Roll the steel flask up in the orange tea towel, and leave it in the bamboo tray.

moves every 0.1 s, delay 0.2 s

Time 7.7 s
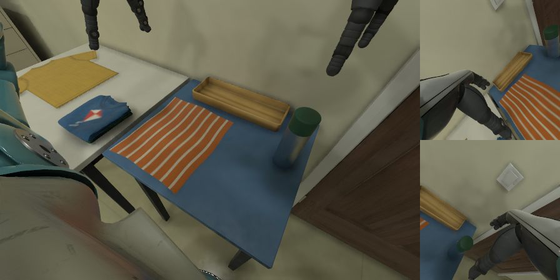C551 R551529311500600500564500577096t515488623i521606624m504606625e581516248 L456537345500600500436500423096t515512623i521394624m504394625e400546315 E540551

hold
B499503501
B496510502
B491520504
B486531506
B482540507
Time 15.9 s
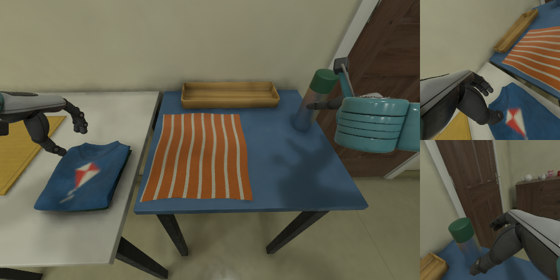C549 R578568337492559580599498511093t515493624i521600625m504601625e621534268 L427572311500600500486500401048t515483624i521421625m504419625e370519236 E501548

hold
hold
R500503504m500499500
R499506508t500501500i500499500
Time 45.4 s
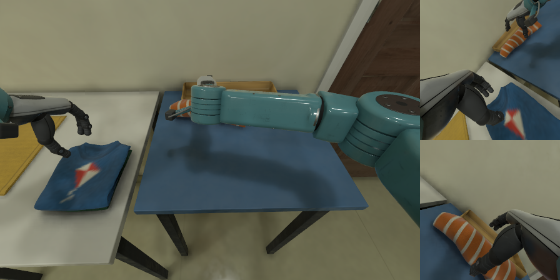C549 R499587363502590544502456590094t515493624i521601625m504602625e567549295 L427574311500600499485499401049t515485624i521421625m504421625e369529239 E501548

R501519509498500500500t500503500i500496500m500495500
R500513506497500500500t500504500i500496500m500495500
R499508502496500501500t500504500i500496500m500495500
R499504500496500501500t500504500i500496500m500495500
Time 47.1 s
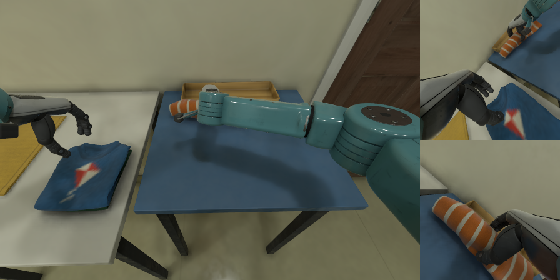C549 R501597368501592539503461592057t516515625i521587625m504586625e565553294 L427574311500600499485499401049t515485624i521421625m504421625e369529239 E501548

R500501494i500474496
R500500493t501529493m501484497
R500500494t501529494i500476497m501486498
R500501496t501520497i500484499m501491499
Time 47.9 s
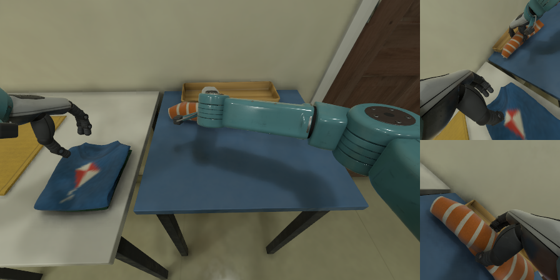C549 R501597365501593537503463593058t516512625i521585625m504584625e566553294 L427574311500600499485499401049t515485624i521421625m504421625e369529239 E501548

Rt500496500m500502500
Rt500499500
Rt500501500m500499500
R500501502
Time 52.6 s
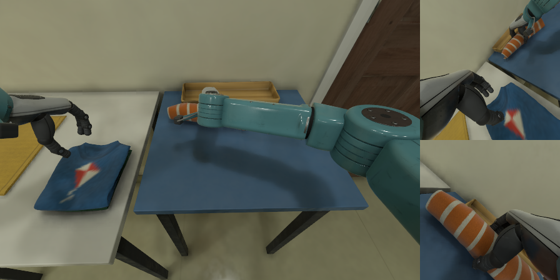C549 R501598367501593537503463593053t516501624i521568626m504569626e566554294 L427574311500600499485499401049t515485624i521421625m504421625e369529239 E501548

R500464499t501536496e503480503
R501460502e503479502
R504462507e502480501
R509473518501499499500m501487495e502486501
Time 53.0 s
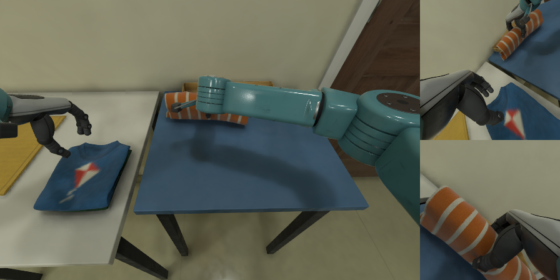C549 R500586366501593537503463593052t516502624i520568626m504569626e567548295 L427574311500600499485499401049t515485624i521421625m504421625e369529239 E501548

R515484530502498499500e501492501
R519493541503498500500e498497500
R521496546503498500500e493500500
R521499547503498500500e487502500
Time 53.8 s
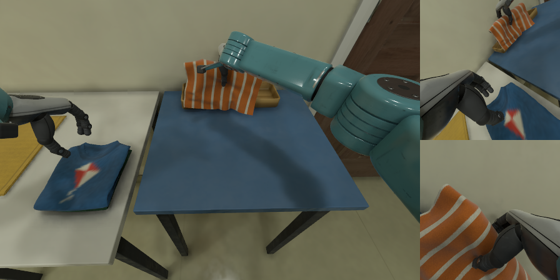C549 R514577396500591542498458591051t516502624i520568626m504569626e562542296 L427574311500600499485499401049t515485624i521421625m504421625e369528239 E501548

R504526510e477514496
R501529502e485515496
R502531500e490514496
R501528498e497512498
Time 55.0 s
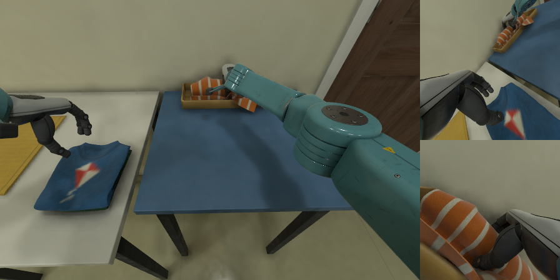C549 R517596402499590544497456590051t516503624i520568626m505569626e549552293 L427574311500600499485499401049t515485624i521421625m504421625e369529239 E501548

R500500500i500477492
hold
hold
hold
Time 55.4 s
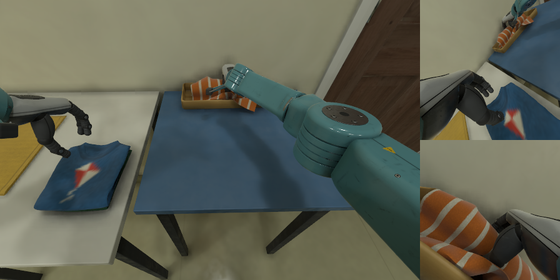C549 R517596402499590544497456590050t516503624i520568626m505569626e549552293 L427574311500600499485499401049t515485624i521421625m504421625e369529239 E501548

hold
hold
hold
hold
hold
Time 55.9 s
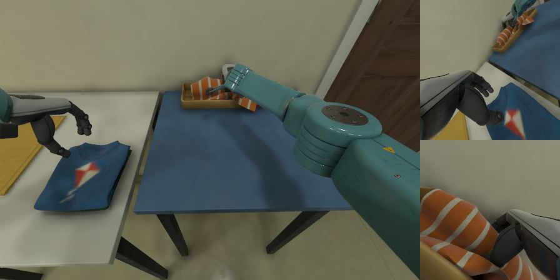C549 R517596402499590544497456590050t516503624i521568626m505569626e549552293 L427574311500600499485499401049t515485624i521421625m504421625e369529239 E501548

hold
hold
hold
hold
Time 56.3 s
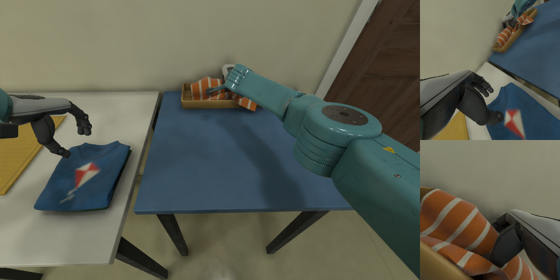C549 R517596402499590544497456590050t516504624i521568626m505569626e549552293 L427574311500600499485499401049t515485624i521421625m504421625e369529239 E501548

Rm500487495
hold
hold
hold
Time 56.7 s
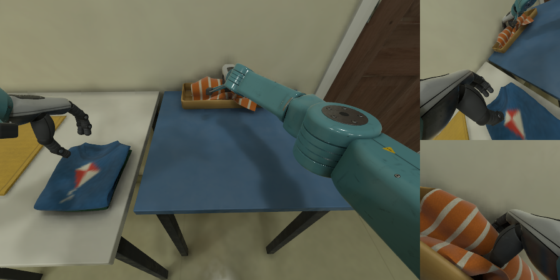C549 R517596402499590544497456590050t516504624i521568626m505569626e549552293 L427574311500600499485499401049t515485624i521421625m504421625e369529239 E501548

hold
hold
hold
hold
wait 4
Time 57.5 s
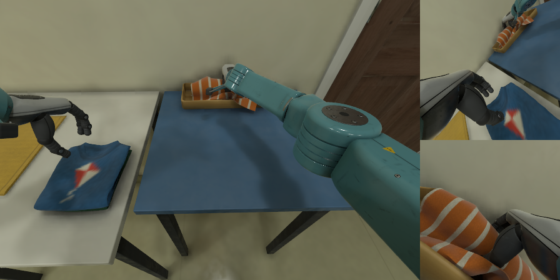C549 R517596402499590544497456590050t516504624i521568626m504569626e549552293 L427574311500600499485499401049t515485624i521421625m504421625e369529239 E501548

hold
hold
hold
hold
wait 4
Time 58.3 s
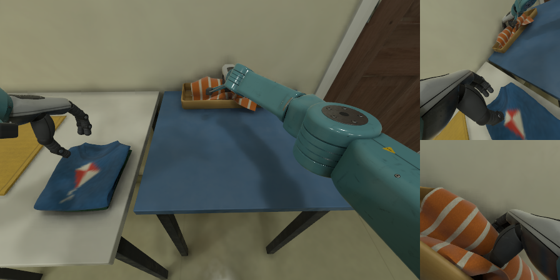C549 R517596402499590544497456590050t516504624i521568626m504569626e549552293 L427574311500600499485499401049t515485624i521421625m504421625e369529239 E501548

hold
hold
hold
R500493499
R500485499
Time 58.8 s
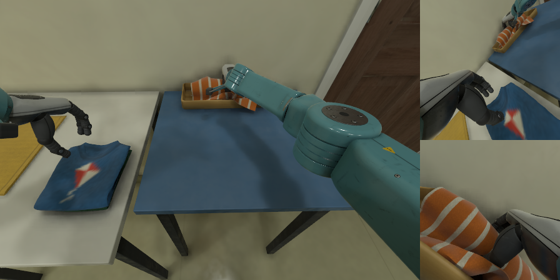C549 R517596402499590544497456590050t516504624i521568626m504569626e549552293 L427574311500600499485499401049t515485624i521421625m504421625e369529239 E501548

R501472498
R500463496
R500458492
R500462486
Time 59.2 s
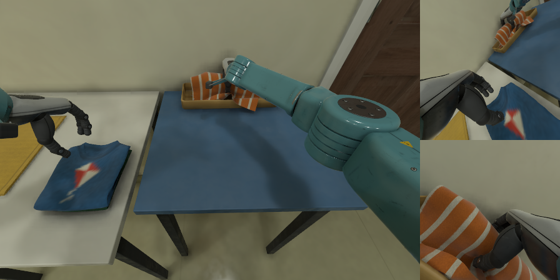C549 R517588401499590544497456590050t516504624i521567626m504569626e553550294 L427574311500600499485499401049t515485624i521421625m504421625e369529239 E501548

R500473474498501500500e534484501
R500485462497502500500e538488498
R499496453496502500500e537495496
R499504450496502500500e532500495
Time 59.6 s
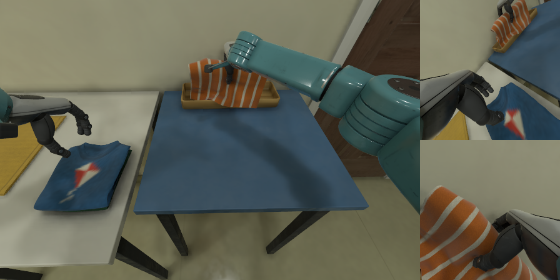C549 R517575393500590543498457590050t516504624i521567626m504569626e565542296 L427574311500600499485499401049t515485624i521421625m504421625e369529239 E501548

R499513452496502500500e525505495
R499520456496501500500e520509495
R499526460e516512495
R499528462497500500500e513513495
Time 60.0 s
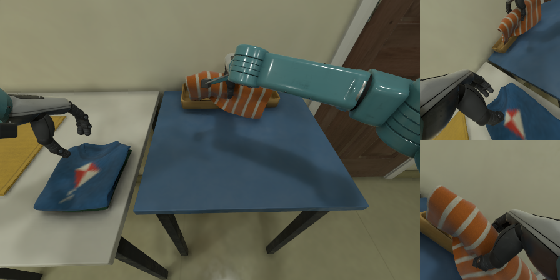C549 R517577373500592539501461592050t516504624i521568626m504569626e579542294 L427574311500600499485499401049t515485624i521421625m504421625e369529239 E501548

R499528464497500500500e511513495
R499527465497500500500e508513495
R500523469497500500500e506512496
R499518474e505510497
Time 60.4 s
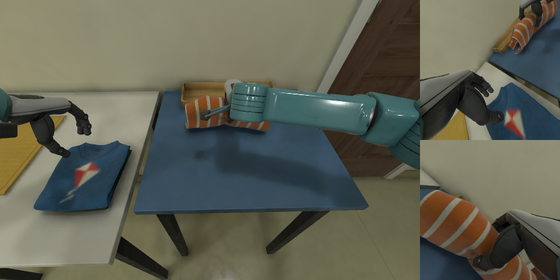C549 R517589357500593536501464593050t516504624i521568626m504569626e585547292 L427574311500600499485499401049t515485624i521421625m504421625e369529239 E501548

R499515478e503509497
R500511481e502507498
R500508486
R500506491
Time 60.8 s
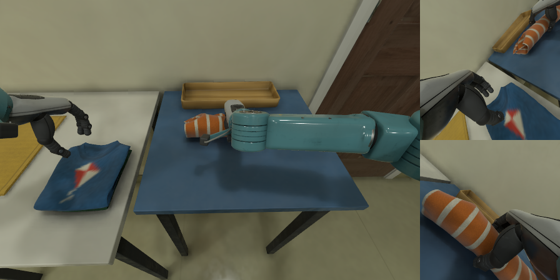C549 R516597346500594535501465594050t516504624i521567626m504569626e588552290 L427574311500600499485499401049t515485624i521421625m504421625e369529239 E501548

hold
hold
hold
hold
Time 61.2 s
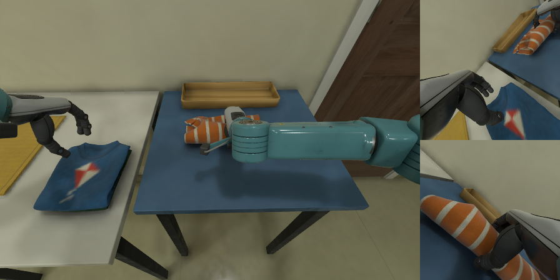C549 R517598343500594535501465594049t515504624i521567626m504569626e588554289 L427574311500600499485499401049t515485624i521421625m504421625e369529239 E501548

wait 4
R500500498t502532497i499480494m500488496
R500500497t501524499i500492498m500497498
R500500496t500510501i500510500m500511500
R500500495i500511499m500510499
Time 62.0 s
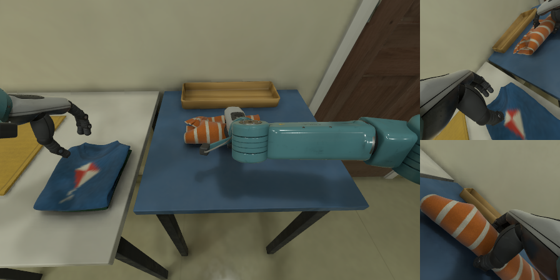C549 R516599342500594535501465594050t515504624i521568626m504569626e588554289 L427574311500600499485499401049t515485624i521421625m504421625e369529239 E501548

R500499495t500504500i500515499m500513499
R499498496t500505500i500508499m500507499
Rt500498499i500511499m500511499
R500498498t500498500i500503500m500503500
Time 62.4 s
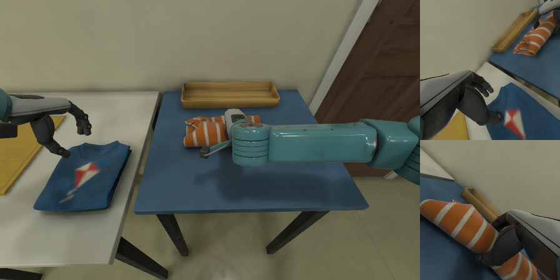C549 R516598340500594535501465594059t515510625i521583625m504583625e589554289 L427574311500600499485499401049t515485624i521421625m504421625e369529239 E501548

R500495498t500491500i500505500m500505500
R500489497t500496500i500499500m500499500
R500481496t500493500i500504500m500505500
R500474496501499500500t500497500i500501501m500502501e503484501
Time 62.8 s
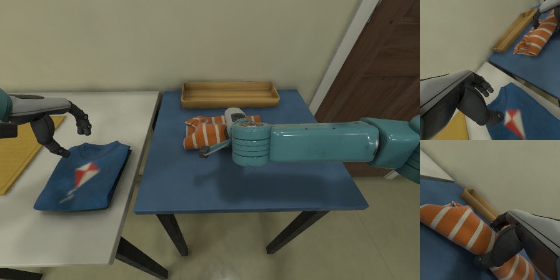C549 R516597340500594535501465594069t515506625i521590625m504590625e589554289 L427574311500600499485499401049t515485624i521421625m504421625e369529239 E501548

R499471497503497500500t500493500i500506501m500507501
R499473497504495500500i500504500m500504500
R499481498504495500500
R498487499503495500500
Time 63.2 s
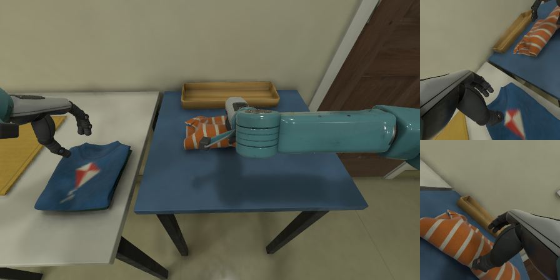C549 R516586338499593537498463593080t515500625i521594626m504594626e590549290 L427574311500600499485499401049t515485624i521421625m504421625e369529239 E501548

R499494500i500501500
hold
hold
R500500500
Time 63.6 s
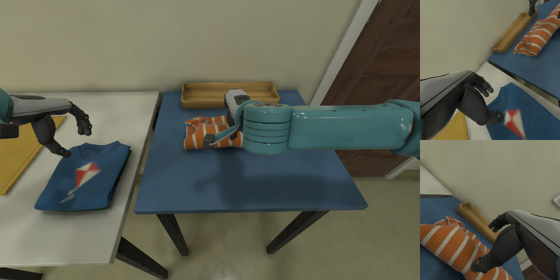C549 R515581338497592540493460591084t515497624i521596625m504596625e592546289 L427574311500600499485499401049t515485624i521421625m504421625e369529239 E501548

hold
Rt505503501i500503499m500501500
Rt532521500i501513496m500510500
Rt554549487i503527489m500525498
Rt551573468i504535481m500546485
Rt518581454i504531478m500541482
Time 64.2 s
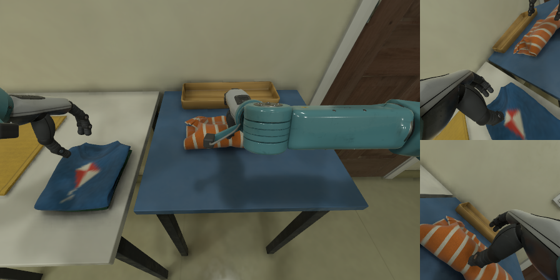C549 R516581338497592540493460591081t535507626i522605623m504602626e592546289 L427574311500600499485499401049t515485624i521421625m504421625e369529239 E501548

Rt487564460i503520483m500526484
Rt479536477m500510491
Rt486513492i501504495m500507493
Rt493504499
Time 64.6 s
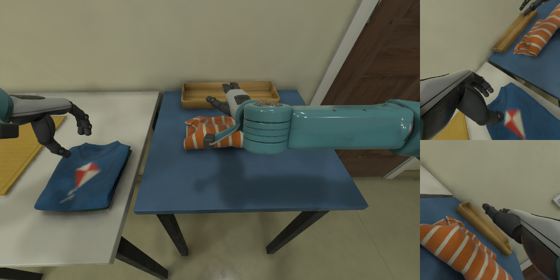C549 R515581338497592540493460591033t567596578i526641600m504648608e592546289 L427574311500600499485499401049t515485624i521421625m504421625e369529239 E501548

R500503500
R500507500i500501499
R501515500
R501524499t501500500e501510499
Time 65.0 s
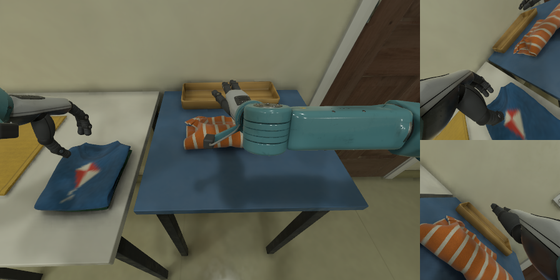C549 R516582338497592540493460591030t556604575i527643597m504653602e592547289 L427574311500600499485499401049t515485624i521421625m504421625e369529239 E501548

R501530499501500500500
R501533499
R502533499t499500500
R502532499t498501500e500515496
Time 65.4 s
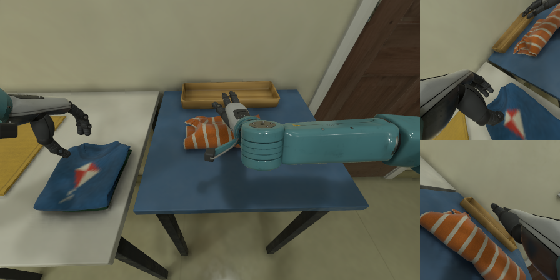C549 R516592338497591541493459591030t557603574i527644596m504653602e592551288 L427574311500600499485499401049t515485624i521421625m504421625e369529239 E501548

R502527499
R500519499t500501500
R500511500t500500499
Rt501500500
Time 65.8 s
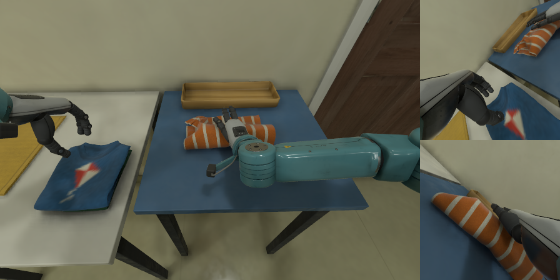C549 R517605337497591541493459591030t556604574i527644596m504653602e592558287 L427574311500600499485499401049t515485624i521421625m504421625e369529239 E501548

Rt499500501
hold
Rt499499502
R501503499499499499500
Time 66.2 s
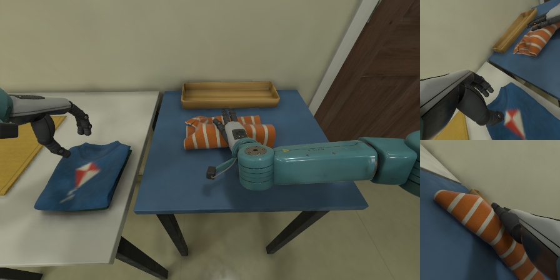C549 R516606338496591541494458591029t556605573i527644596m504653602e592560287 L427574311500600499485499401049t515485624i521421625m504421625e369529239 E501548

R501503495499499498500t500498503
R501502491
R501502484498500498500
R501503479
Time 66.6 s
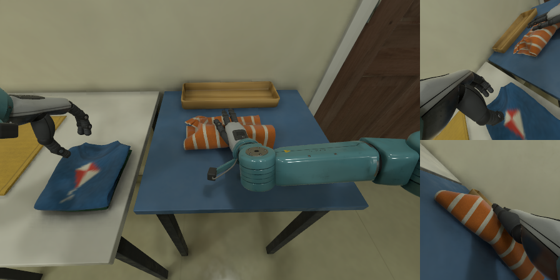C549 R517606336496591541493459591029t554605573i527644596m504653602e592559286 L427574311500600499485499401049t515485624i521421625m504421625e369529239 E501548

R500502475t501498502
R500502473
R501502473t501498503
R501502474
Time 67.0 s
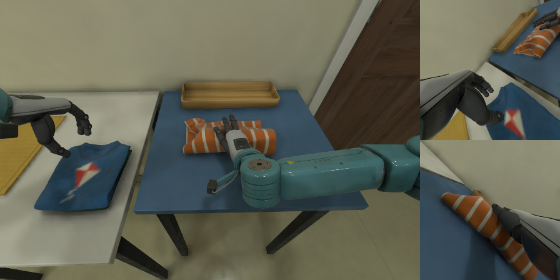C549 R517605328497591541492459591029t555604574i527644596m504653602e593561286 L427574311500600499485499401049t515485624i521421625m504421625e369529239 E501548

R500501474
R500500473
R500500473t500501499
R500501473
